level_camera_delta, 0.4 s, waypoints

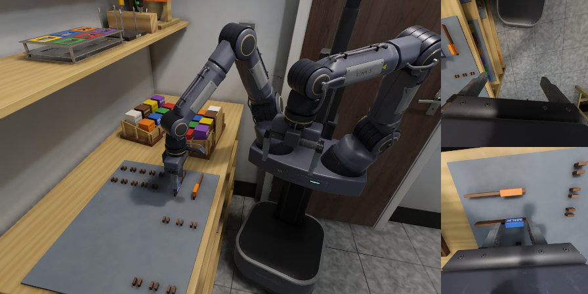R -122 590 644, -1 100 0, -19 0 -98, 52. L 193 387 503, 0 100 0, 90 0 -44, 110. Base. Camera 655, 3 57 82, 100 -5 0

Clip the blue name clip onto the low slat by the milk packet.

R500516501500500500500 L500500500
